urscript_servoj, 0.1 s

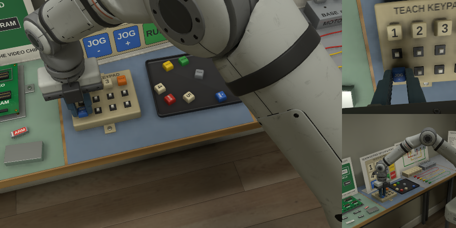R joints -31 47 85 0 48 35, 593 318 45, 0 0 -100, -8 -100 0, 20. Torso joints 432. Camera 89 281 685, 55 -17 -82, -33 -94 -2
servoj([-0.5373, 0.8226, 1.4767, 0.0015, 0.8422, 0.6155])
rq_move(210)
set_torso([0.432])

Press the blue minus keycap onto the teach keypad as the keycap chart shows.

servoj([-0.5377, 0.8219, 1.4790, -0.0001, 0.8379, 0.6181])
rq_move(176)
